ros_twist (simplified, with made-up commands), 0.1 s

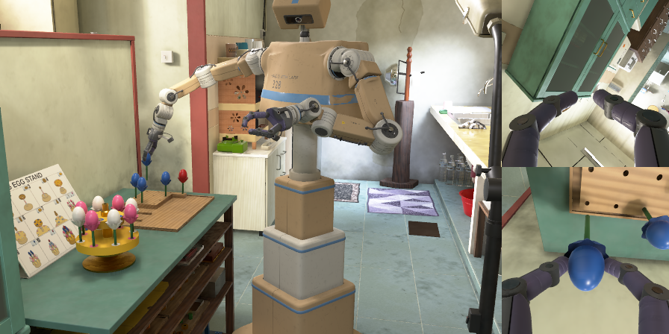R 386 -672 195, 27 -29 -92, 73 69 -1, 34, tips 0 -24 146, 0 26 147. L 517 327 467, 99 4 -13, -10 85 -52, 16, tips 0 16 146, 0 -16 147. Base. Camera 1376 1511 691, -57 -79 -23, -81 59 -1

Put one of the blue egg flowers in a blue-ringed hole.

right_twist: {linear: {x: -0.007, y: 0.152, z: 0.239}, angular: {x: -0.01, y: 0.02, z: 0.51}}
right_gripper: {position: 0.019}
right_thumb: {thumb_x: 0.000, thumb_y: 0.000, thumb_z: 0.000}
right_index: {index_x: 0.000, index_y: 0.000, index_z: 0.000}
left_twist: {linear: {x: 0.000, y: 0.000, z: 0.000}, angular: {x: 0.00, y: 0.00, z: 0.00}}
left_gripper: {position: 0.016}
left_thumb: {thumb_x: 0.000, thumb_y: 0.000, thumb_z: 0.000}
left_index: {index_x: 0.000, index_y: 0.000, index_z: 0.000}
cmd_vel: {linear: {x: 0.000, y: 0.000}, angular: {z: 0.00}}
